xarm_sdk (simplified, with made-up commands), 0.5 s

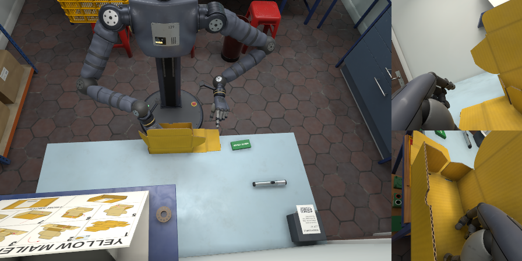R 503 -55 17, 10 -8 -99, 65 76 1, 30, tips 14 15 124, 15 77 125, 6 43 72, -9 41 64, -22 40 58. L 440 220 71, 68 -25 -70, -74 -15 -66, 66, tips 15 8 124, 15 -102 125, 6 -43 74, -10 -40 67, -21 -39 60. Base. Camera 984 15 1071, -45 9 -89, 9 99 6
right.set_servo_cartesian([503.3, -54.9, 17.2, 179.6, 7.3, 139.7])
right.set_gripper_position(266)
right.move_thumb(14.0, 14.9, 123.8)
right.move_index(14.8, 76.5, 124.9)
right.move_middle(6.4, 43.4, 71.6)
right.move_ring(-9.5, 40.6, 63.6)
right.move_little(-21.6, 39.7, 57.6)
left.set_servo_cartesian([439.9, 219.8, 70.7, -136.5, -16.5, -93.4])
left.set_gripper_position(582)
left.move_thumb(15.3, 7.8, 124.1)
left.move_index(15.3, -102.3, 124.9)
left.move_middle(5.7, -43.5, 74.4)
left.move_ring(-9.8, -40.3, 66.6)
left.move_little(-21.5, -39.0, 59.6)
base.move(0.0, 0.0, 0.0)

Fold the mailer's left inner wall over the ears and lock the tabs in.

right.set_servo_cartesian([502.3, -56.9, 4.4, 179.9, 7.0, 139.8])
right.set_gripper_position(247)
right.move_thumb(15.3, 17.6, 124.1)
right.move_index(15.5, 75.9, 125.2)
right.move_middle(6.4, 43.4, 71.9)
right.move_ring(-10.5, 40.4, 63.5)
right.move_little(-21.4, 39.7, 57.7)
left.set_servo_cartesian([450.6, 233.0, 13.7, -130.2, -21.1, -85.9])
left.set_gripper_position(389)
left.move_thumb(15.3, -9.1, 124.4)
left.move_index(15.4, -93.4, 126.1)
left.move_middle(5.7, -43.5, 74.3)
left.move_ring(-9.9, -40.3, 66.4)
left.move_little(-21.3, -39.0, 59.6)
